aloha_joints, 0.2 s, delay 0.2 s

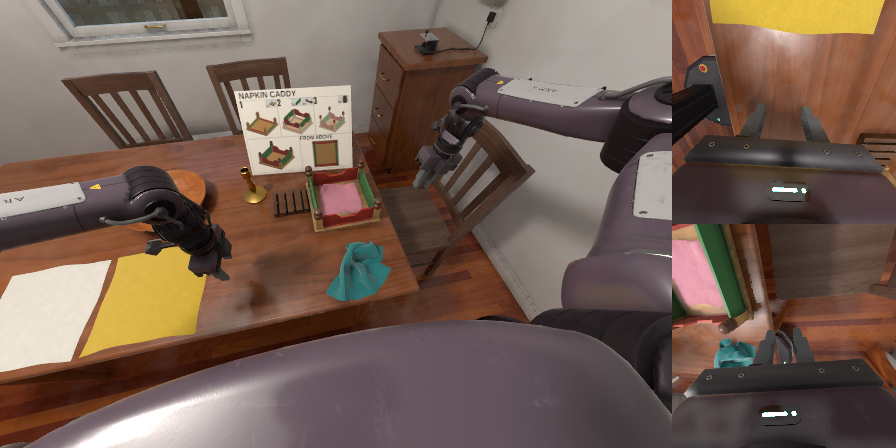R joints 106 50 -126 69 -66 28 -67, 559 -382 151, 0 19 -98, -3 -98 -19, 26. L joints 105 50 -122 115 -67 0 59, 418 222 112, 0 0 -100, 100 -6 0, 50. Torso joints 717. Base. Head -12 56. Camera 126 -15 666, 54 -12 -83, -21 -98 0
[1.825, 0.872, -2.138, 2.000, -1.165, -0.006, 1.023, 0.46, 1.845, 0.876, -2.199, 1.209, -1.160, 0.485, -1.176, 0.23, 0.717, 0.000, 0.000, 0.000, -0.208, 0.976]

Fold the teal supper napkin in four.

[1.780, 0.637, -2.081, 2.042, -1.154, -0.021, 1.082, 0.40, 1.889, 1.000, -2.157, 1.485, -1.200, 0.289, -0.925, 0.34, 0.717, 0.000, 0.000, -0.001, -0.209, 0.976]
